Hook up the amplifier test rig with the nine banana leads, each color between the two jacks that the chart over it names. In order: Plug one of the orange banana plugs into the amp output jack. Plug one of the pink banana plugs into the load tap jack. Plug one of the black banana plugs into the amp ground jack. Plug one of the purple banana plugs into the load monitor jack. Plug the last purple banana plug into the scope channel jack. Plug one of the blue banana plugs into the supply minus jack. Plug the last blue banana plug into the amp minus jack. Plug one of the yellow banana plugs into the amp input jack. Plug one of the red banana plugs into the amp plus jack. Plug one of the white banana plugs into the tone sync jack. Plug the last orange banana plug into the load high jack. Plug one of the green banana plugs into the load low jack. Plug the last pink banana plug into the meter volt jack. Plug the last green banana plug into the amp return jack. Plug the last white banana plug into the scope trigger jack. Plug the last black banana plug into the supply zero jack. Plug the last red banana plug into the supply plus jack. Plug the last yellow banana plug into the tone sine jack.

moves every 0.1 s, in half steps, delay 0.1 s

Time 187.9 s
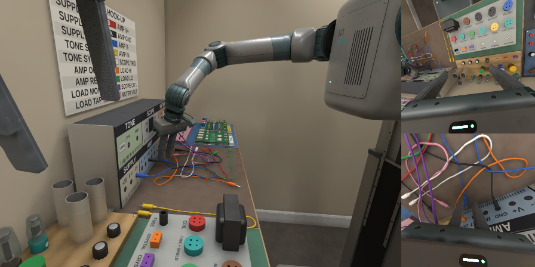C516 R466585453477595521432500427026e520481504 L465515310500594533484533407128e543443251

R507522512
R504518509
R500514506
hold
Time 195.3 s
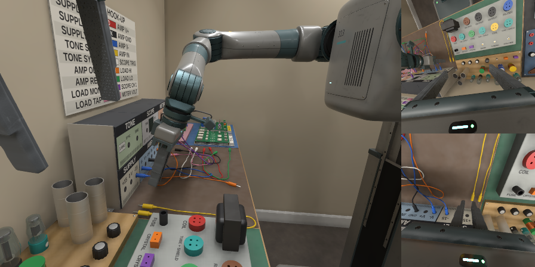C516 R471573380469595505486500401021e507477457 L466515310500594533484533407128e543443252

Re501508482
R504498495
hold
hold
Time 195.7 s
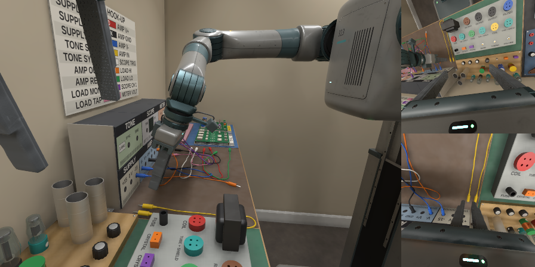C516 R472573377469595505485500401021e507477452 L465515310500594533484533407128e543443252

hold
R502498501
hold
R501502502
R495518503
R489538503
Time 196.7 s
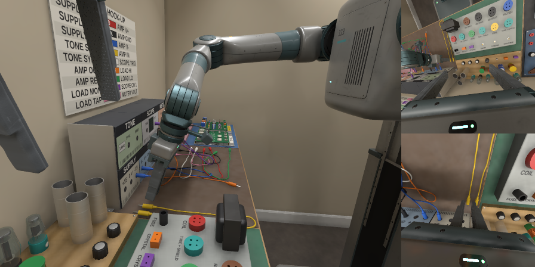C516 R469583378470595505486501401021e507483451 L465515310500594533484533407128e543443251

R495538503
R497526503
R497514503
hold
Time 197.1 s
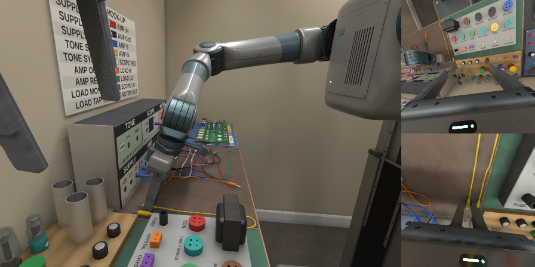C516 R468589378470595505486500401021e508488449 L466515310500594533484533407128e543443251

hold
R502500501
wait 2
R502498501499500502480
hold
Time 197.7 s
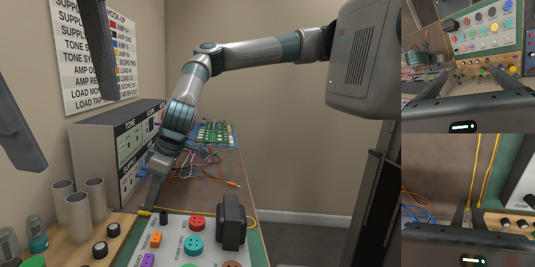C516 R467590378469595505486500401021e508489449 L466515310500594533484533407128e543443251

hold
hold
R503496503
R509478505
R514458510
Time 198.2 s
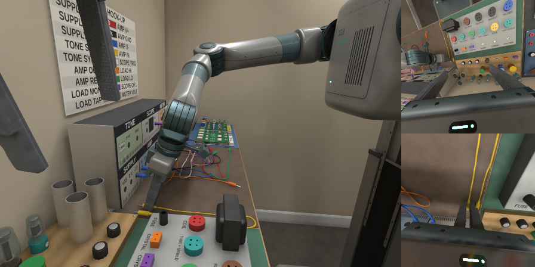C516 R467590378469595504486500401010e508489449 L466515310500594533484533407128e543443251

R518436534
R520426564500498500500
R518428592
R513436611501498498500
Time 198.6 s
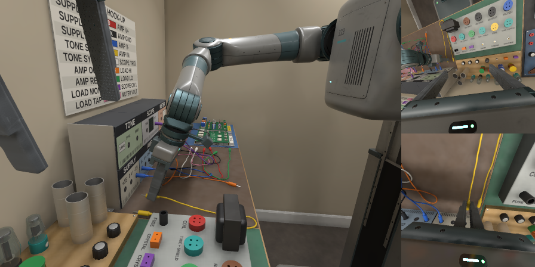C516 R470582381468595504487500401010e507483455 L466515310500594533484533407128e543443251

R507454624501498498500
R501468631501498498500
R496482634501498498500
R494490635500496500500e526480615
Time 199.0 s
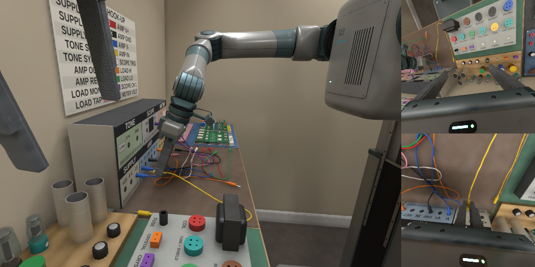C516 R471574400469595504488500401010e509475474 L466515310500594533484533407128e543443251

R492496635e534482611
R490498634500496500500
R490502634
R487508629
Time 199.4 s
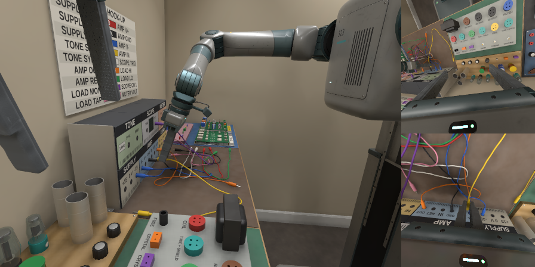C516 R470573422469595503490500401010e515471493 L466515310500594533484533407128e543443251

R486524604
R483538576
R486540544502498501500
R489530524
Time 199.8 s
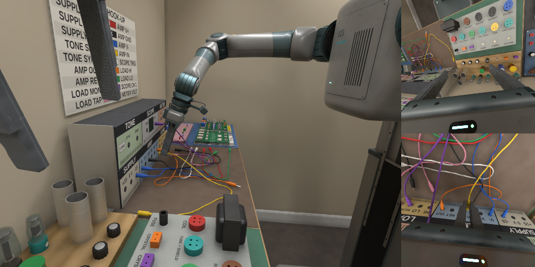C516 R468576440469595503491500400010e521472507 L466515310500594533484532407128e543443251

R494518513
hold
hold
hold
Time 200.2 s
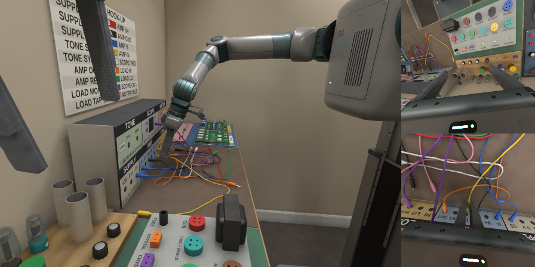C516 R466580443469595503491501400010e521475507 L465515310500594533484533407128e543443251

hold
hold
R499500502498500499500
R495500503
R489500503
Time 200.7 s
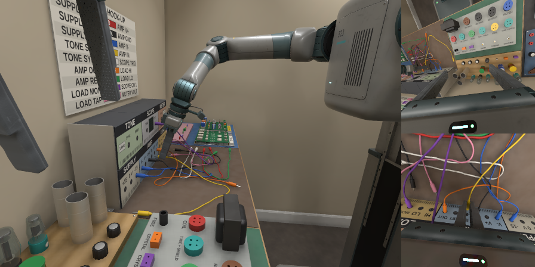C516 R466580443469595503491500400010e522475508 L466515310500594533484533407128e543443251

R481498503
R477498502
R474498503500500500500
R472498503
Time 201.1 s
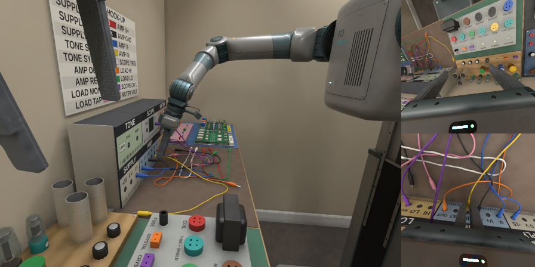C516 R463580443470595502491500400010e521475507 L466515310500594533484533407128e543443251

R470496504
R468498504
R465498505
hold
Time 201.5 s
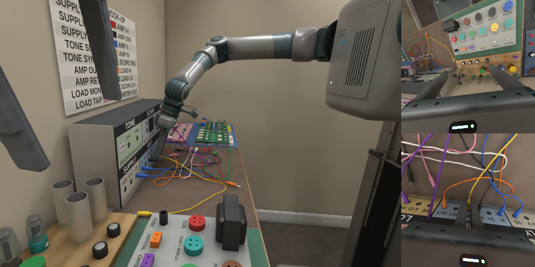C516 R461580444472596502491500400011e520476505 L466515310500594533484532407128e543443252

R472498505
R493498502
R504498501e503494505
R508498502
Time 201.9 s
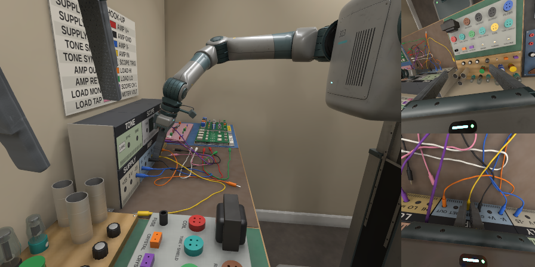C516 R459580444472596503491500400010e520476505 L466515310500594533484533407128e542443252

hold
hold
hold
hold
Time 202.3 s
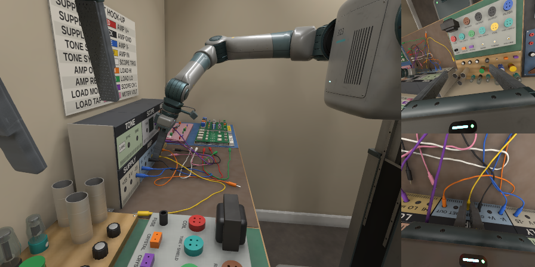C516 R459580444469595503491500400010e520475505 L465515310500594533484533407128e543443251

hold
R506496502500500500510
hold
hold
hold
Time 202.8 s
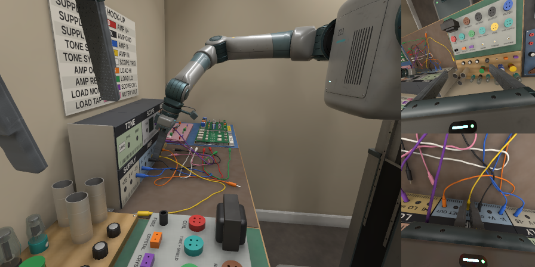C516 R459580444469595503491500400010e520475505 L465515310500594533484533407128e543443251

hold
hold
R506488502
R513466499
